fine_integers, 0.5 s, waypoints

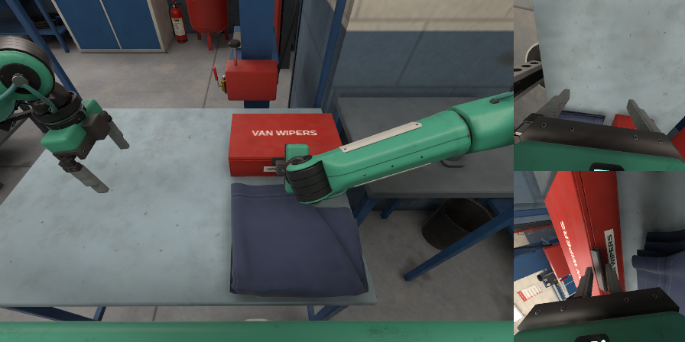R 568 -85 89, 78 6 -62, -62 0 -78, 25. L 461 303 200, 1 -15 -99, 100 0 1, 110. Base. Head 0 50. Camera 132 1 572, 64 0 -77, 0 -100 0
56821,-8543,8924,-16957,16432,-7624,2455,46065,30254,19956,21342,21429,-1573,10985,0,0,0,-14,8731

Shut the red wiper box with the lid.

56370,-8524,8779,-16961,16431,-7622,2456,46073,30314,19948,21339,21426,-1575,10985,-4,-41,-3,-14,8705
